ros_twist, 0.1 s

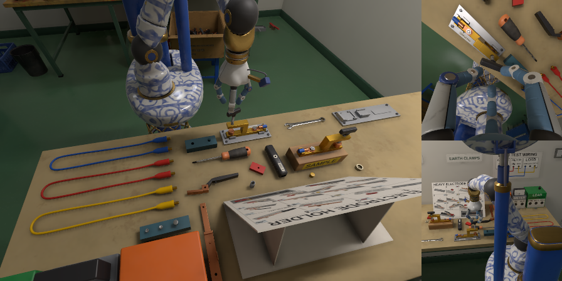R 349 242 158, 0 0 -100, 21 -98 0, 37, tips 0 -26 147, 23 13 147, -23 14 146. Base. Camera 812 68 583, -61 14 -78, 22 98 1

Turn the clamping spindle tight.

twist: {linear: {x: 0.025, y: -0.010, z: -0.002}, angular: {x: 0.02, y: 0.00, z: 2.11}}
gripper: {position: 0.037}
thumb: {thumb_x: 0.000, thumb_y: 0.000, thumb_z: 0.000}
index: {index_x: 0.000, index_y: 0.000, index_z: 0.000}
middle: {middle_x: 0.000, middle_y: 0.000, middle_z: 0.000}
cmd_vel: {linear: {x: 0.000, y: 0.000}, angular: {z: 0.00}}
